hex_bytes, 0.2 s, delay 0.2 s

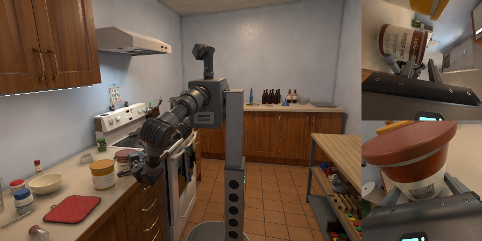R -332 550 1212, -69 36 -62, -67 -1 74, 107. L -302 458 1121, -45 0 89, 0 -100 0, 33. Base. Camera 1495, -1 22 97, 100 4 0

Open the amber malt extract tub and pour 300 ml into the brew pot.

8008008008008008001E57FA80084C800800800B3A800800800
